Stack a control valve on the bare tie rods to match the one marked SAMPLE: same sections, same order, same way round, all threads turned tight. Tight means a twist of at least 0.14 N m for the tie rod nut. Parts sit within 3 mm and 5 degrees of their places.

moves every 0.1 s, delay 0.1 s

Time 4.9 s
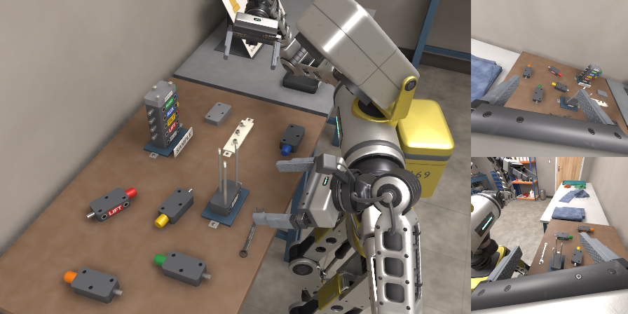C544 R507658497487536408402481507110e546699568 L513651383418543537537490592110e565686322

hold
hold
R499501499500500500469
R492505496501502499500
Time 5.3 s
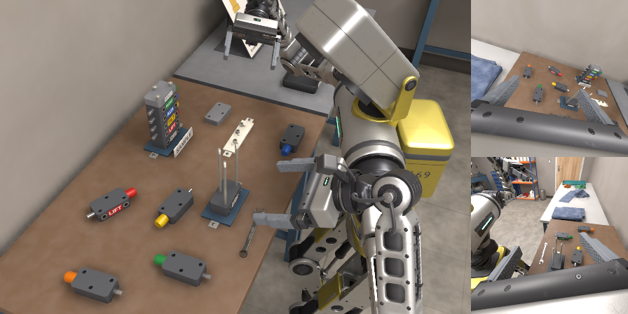C544 R507658497487536408402481507107e546699568 L513651383418543537537490592110e565686322

R482510492501505499500
R470518486501508498500
R461525480502510497500
R457528478502511497500
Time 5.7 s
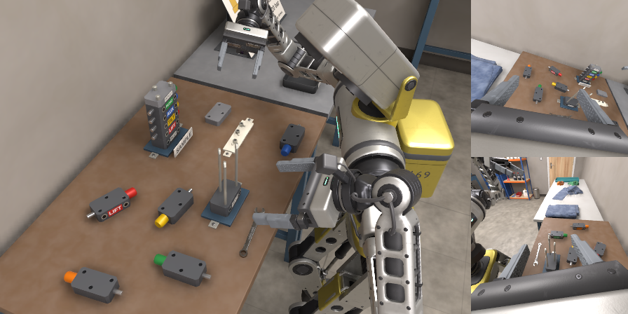C544 R496664492480538410402484515079e544700567 L513651383418543537537490592110e565686322

R457529478502511497500
R458531478502511497500
R458533477502510497500
R459534477502509497500
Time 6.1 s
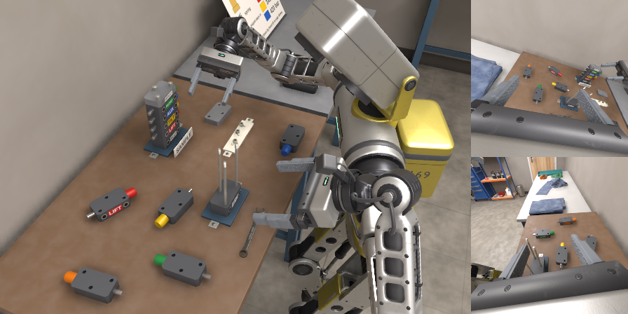C544 R478678482468543415405488530079e538703561 L513651383418543537537490592110e565686322

R460534477502509498500
R462535476502508498500
R463535476502508497500
R462536477502508497500
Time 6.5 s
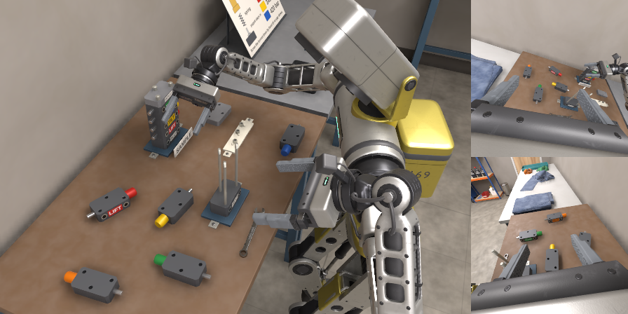C544 R460693471460547421409491540079e531707552 L513651383418543537537490592110e565686322

R462537478501507498500e487512471
R462538480501508498500e488512471
R461539484501510497500
R460539489501511497500
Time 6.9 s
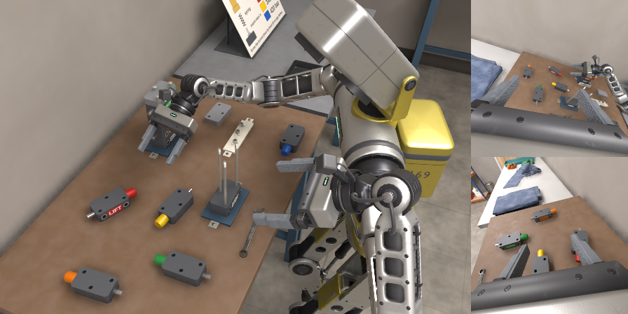C544 R444710461453550427414494551079e524712540 L513651383418543537537490592110e565686322

R460540494501512497500
R460540503500515496500
R463537510499516496500
R472529512499513497500
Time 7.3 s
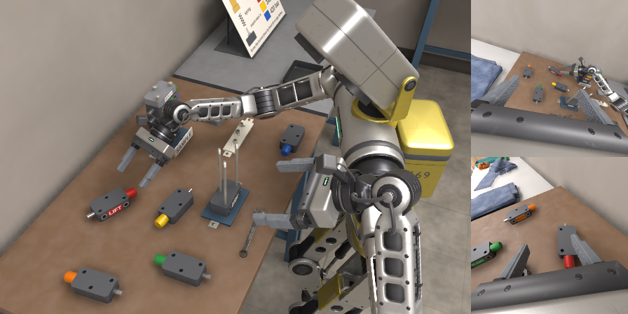C544 R426727460443553437425498566079e520714528 L513651383418543537537490592110e565686322

R481519511500510498500
R490509507
R497503503500502500500
hold
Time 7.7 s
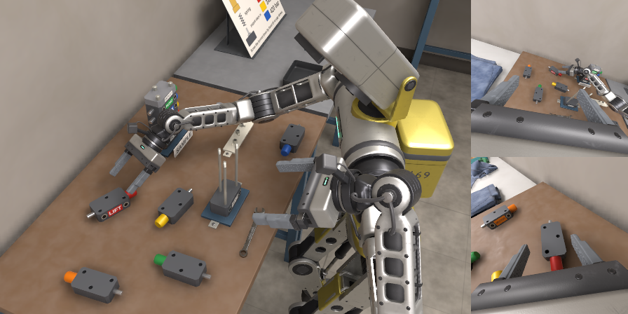C544 R419734464438555444433500574079e518714524 L513651383418543537537490592110e565686322

hold
R496506498
R493513495500501500500
R491517492
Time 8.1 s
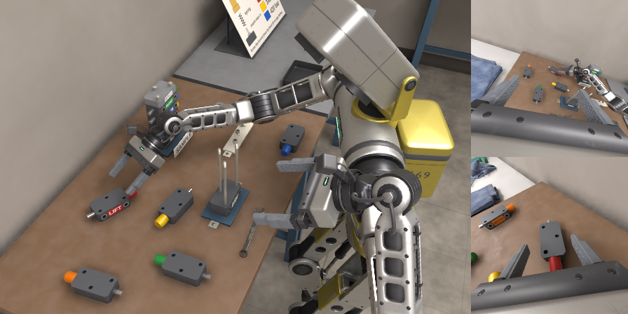C544 R418736463437555445434500575079e518714523 L513651383418543537537490592110e565686322

R490519492500501500500
R490518493
R491516493500501500500
R492514493
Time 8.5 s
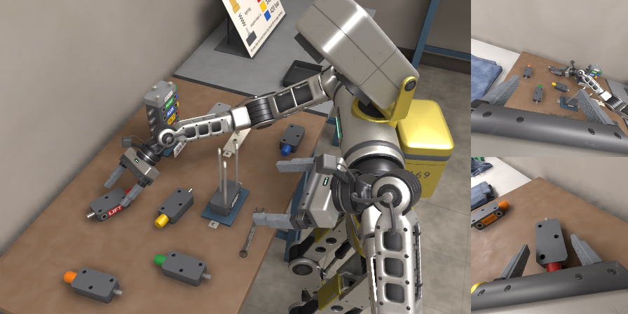C544 R414744460437555445435500576079e516713517 L513651383418543537537490592110e565686322

R493512494
R496507497
hold
hold
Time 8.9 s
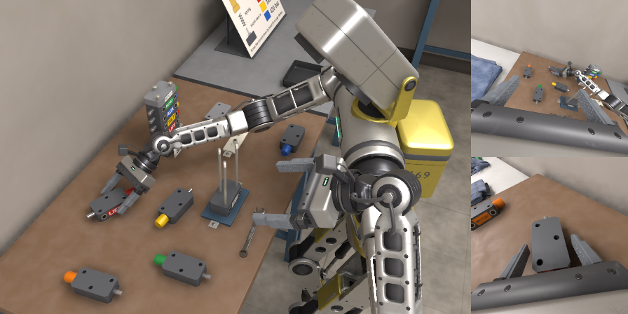C544 R411748458436555445435500576079e514712511 L513651383418543537537490592110e565686322

R500500500500500500463
hold
R500500500
hold
R500498500
R500490501
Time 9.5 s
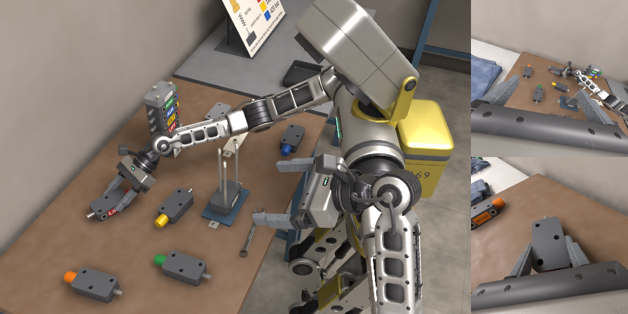C544 R412748458437555445435500576056e514712511 L513651383418543537537490592110e565686322

R501479501
R506464500499499501500
R517457500499497502500
R533460504499494502500e515511531
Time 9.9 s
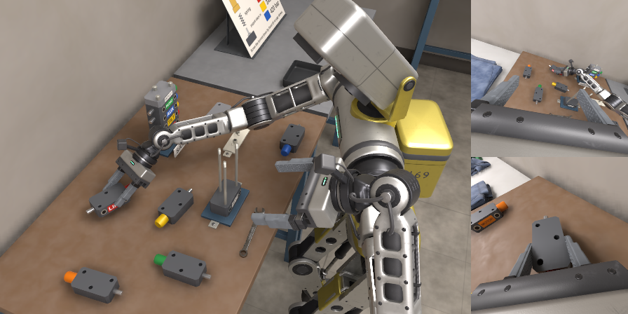C544 R413742458438556445435501576056e514711515 L513651383418543537537490592110e565686322

R546465506499491501500
R550466509499490501500
R550466511499489501500
R548465514498488501500
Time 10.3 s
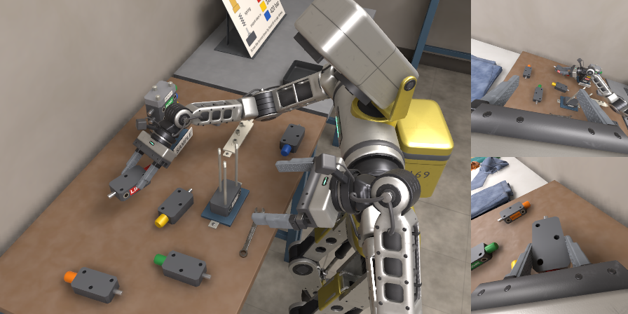C544 R431727461444556439426500568056e522715530 L513651383418543537537490592110e565686322

R547465517498487501500
R546465520499488501500
R545465521499490501500
R545465522499492501500
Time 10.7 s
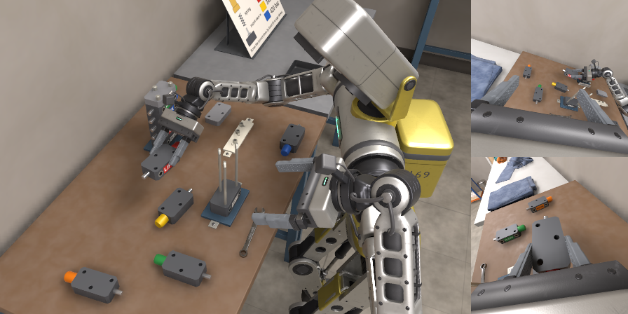C544 R452714469456556429415501553056e530713545 L513651383418543537537490592110e565686322

R545465522499492501500
R544466521499493501500
R541468520499494501500
R533475516499495501500
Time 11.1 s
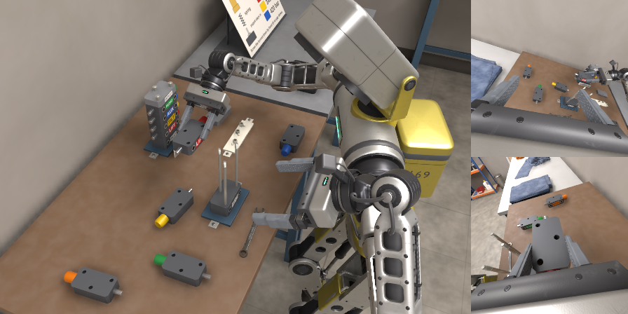C544 R471700479464556425410500543056e538708558 L513651383418543537537490592110e565686322

R522482511499496501500
R511489505
hold
hold
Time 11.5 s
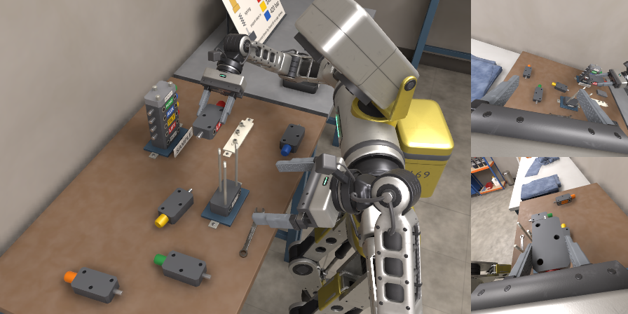C544 R482693484469556423407500538056e544704564 L513651383418543537537490592110e565686322

hold
R500497501498500501500
R501497500
R504498493
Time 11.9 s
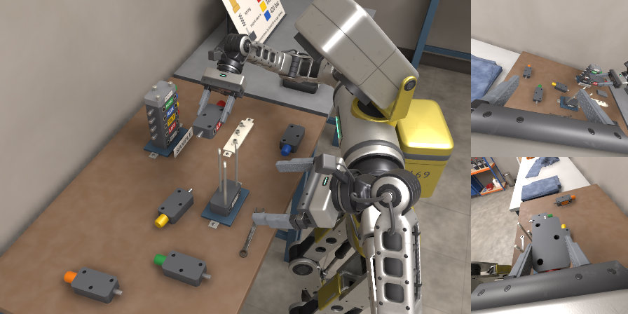C544 R482693484468555423407500538056e544705564 L513651383418543537537490592110e565686322

R508498485
R512498477e492506491
R514498472499501500500
R515499470
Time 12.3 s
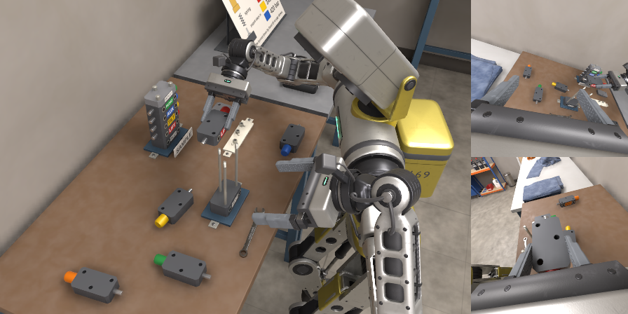C544 R486693476468555423408500538056e542706562 L513651383418543537537490592110e565686322

R515498471
R513498476
R509498483
R505498491
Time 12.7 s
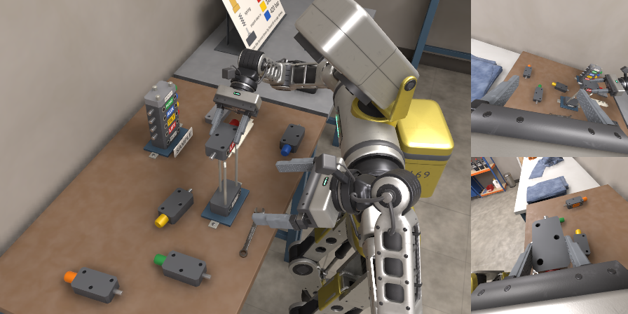C544 R491694464468555423408500539056e537708557 L513651383418543537537490592110e565686322

hold
R501497501499501501500
hold
hold
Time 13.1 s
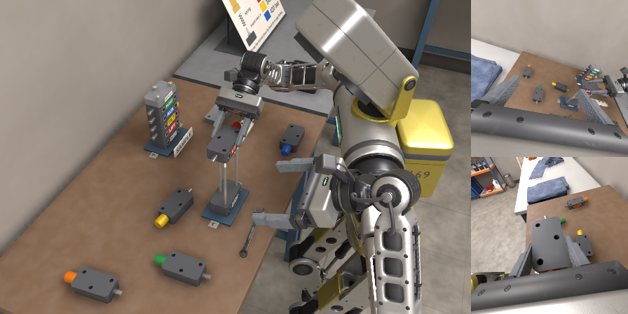C544 R492694463467555423408500540056e535708555 L513651383418543537537490592110e565686322

hold
R500499500
R501500500
R501501500
R501501500
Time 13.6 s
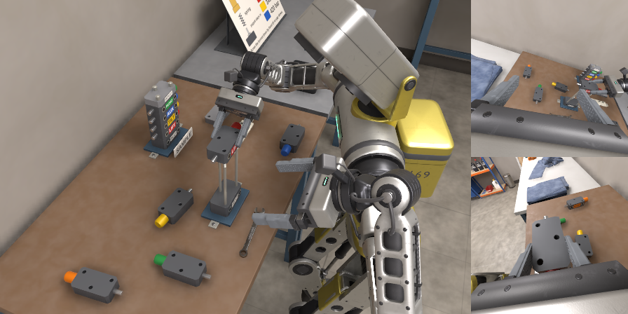C544 R492694462467554423408500540056e536709556 L513651383418543537537490592110e565686322

R500502500
R501502500
R501502501
R501502501
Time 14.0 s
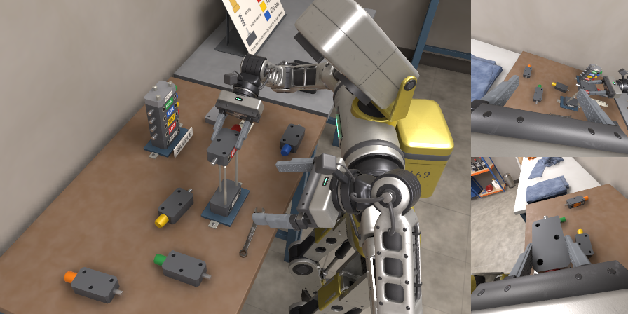C544 R492696462467554423408500540056e537710556 L513651383418543537537490592110e565686322

hold
hold
hold
hold
hold
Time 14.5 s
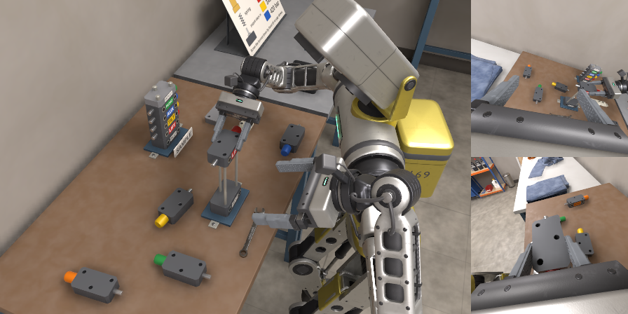C544 R492697463467555423408500540056e538710556 L513651383418543537537490592110e565686322

R501497500
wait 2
R501497500
hold
R501499500
R501508500
R501518500
R501527501499500500500
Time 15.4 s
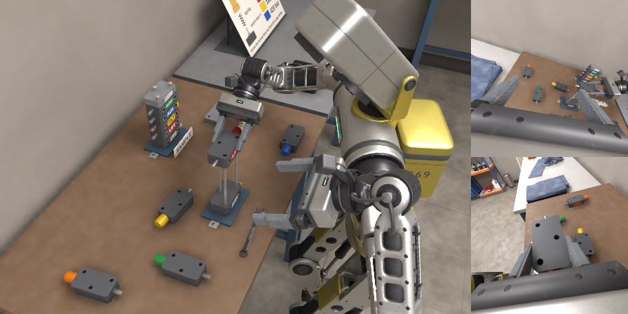C544 R492699462467554423408500540056e539711556 L513651383418543537537490592110e565686322

R501533501
R501536500
R501535500
R501534500
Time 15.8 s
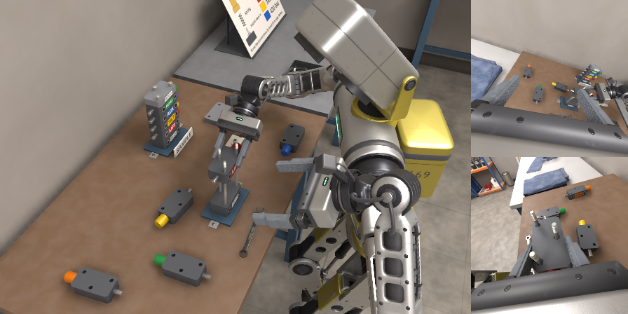C544 R492714462467554423408500540056e548717557 L513651383418543537537490592110e565686322

R501533500
R501529500
R501525500
R501517500
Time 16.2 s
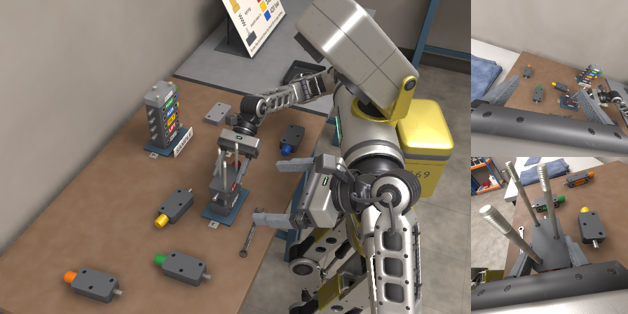C544 R492730462467554423408500539056e555721557 L513651383418543537537490592110e565686322

R501509500
R501503500
hold
hold
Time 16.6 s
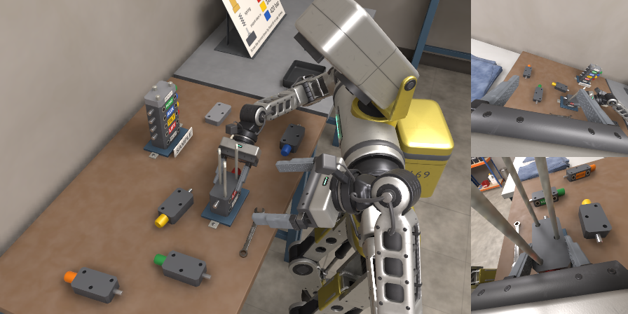C544 R492736462467554423408500539056e558722557 L513651383418543537537490592110e565686322

R501500500500500500523
hold
hold
hold
R502498504 L500495498
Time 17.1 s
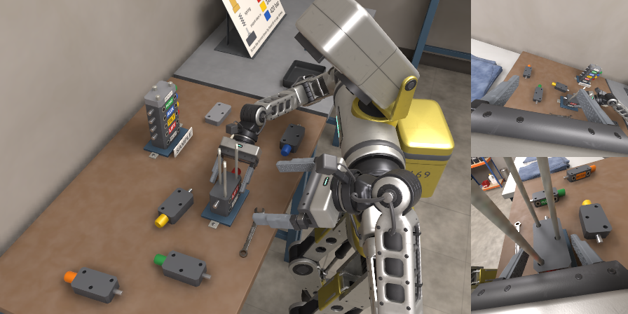C544 R492735462467554423408500539079e558722557 L513651383418543537537490592110e565686322

R505492510 L500485494
R508486519 L499473488
R511481527 L499460482
R513480534 L499452478
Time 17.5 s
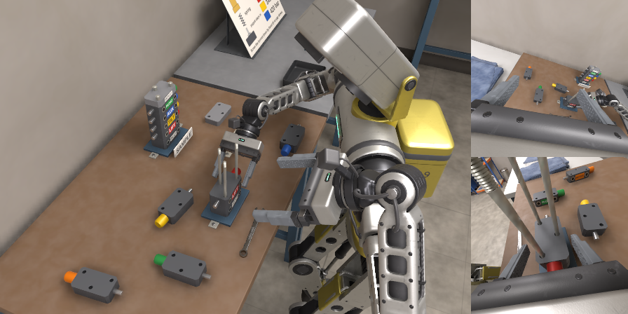C544 R494732467467554423408500540079e560718561 L513644380418543537537490592110e565681322

R513483540 L498449477
R510488544499500500500 L498448477
R507494546 L498448477
R504498541 L498449477
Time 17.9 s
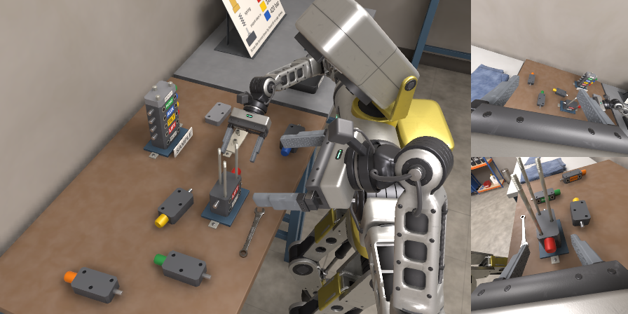C544 R500725484467554423408500540079e572700575 L512622370418544538537490592110e564664321

R502500530 L498450477
R500500518 L498457480e498466510
L498469486
R500500501 L498482492
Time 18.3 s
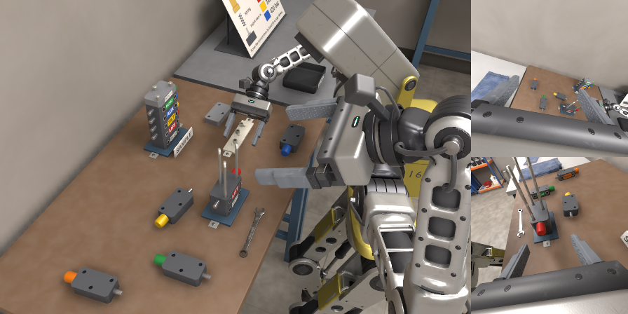C544 R501724498467554423408500539079e579683580 L512600360418544538537490592110e564647325

L500492496
hold
hold
hold
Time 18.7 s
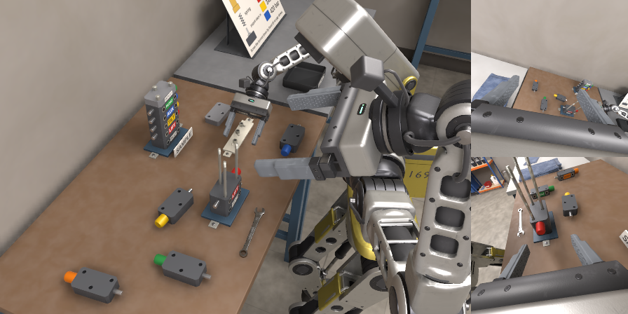C544 R501724498467554422408500539079e579682580 L512595358418543537537490592110e564643327

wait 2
L499500500501499500500
L496498498502498501500
L494496496503496502500
L491493494505493503500
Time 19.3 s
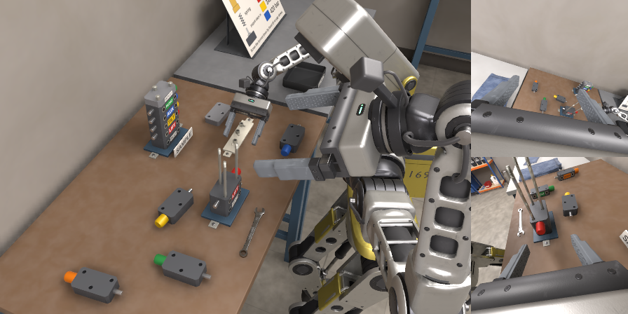C544 R501724498467554423408500539079e579682580 L511595358417542537536489593110e564643326

L488491493507490505500
L486488491509488507500
L485486487510487508500
L484483485512486510500
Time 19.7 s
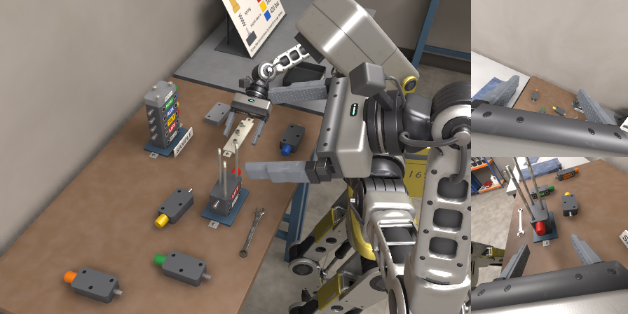C544 R501724498467554422408500539079e579682580 L506591355410533528523482596110e564644326

L484479483513485512500
L486476481513485514500
L488474480514485517500
L491471478514485520500
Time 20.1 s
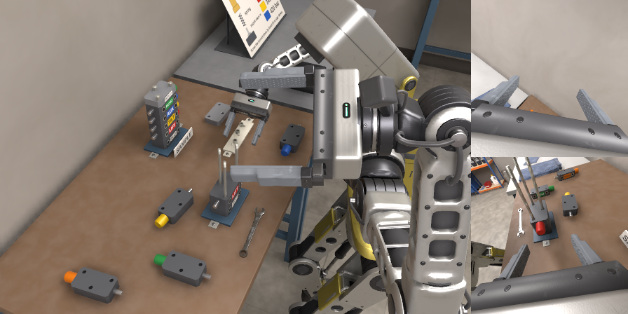C544 R501724498467554422408500539079e579682580 L499582347401512511506466594110e564645325

L494469479513486522500
L497469481511488524500
L499470482509490526500
L501472486506492526500
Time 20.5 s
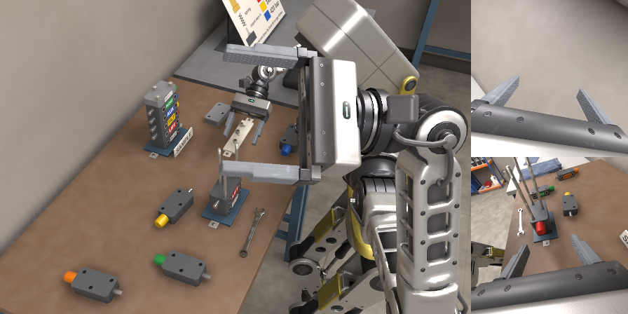C544 R501724498467554422408500539079e579682580 L496569338403479489502449586110e563649324

L502476492503495526500
L503480500499498526500
L503485508495501524500
L503490519491504522500
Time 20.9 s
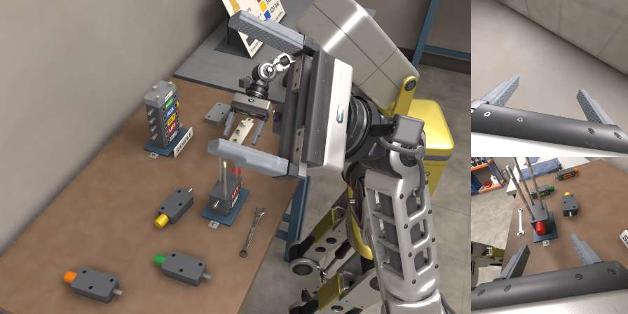C544 R501724498467554423408500539079e579682580 L497558334420443480516448584110e562654323

L502497530487507520500
L500506539484510516500
L498516548480513512500
L494527554477514507500
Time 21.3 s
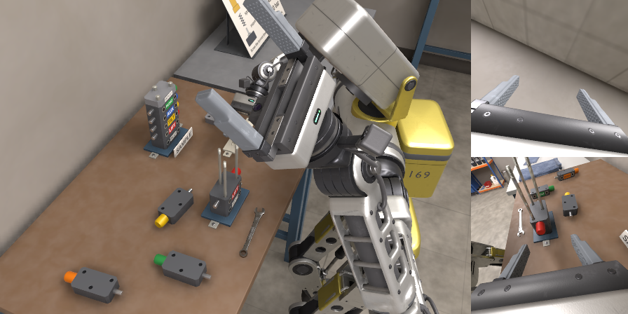C544 R501724498467554423408500539079e579682580 L498556347439421501537472588110e561661322

L490538558476515502500
L488549559475516497500
L486560558474516492500
Re501500500 L485570554473514488500e499515500
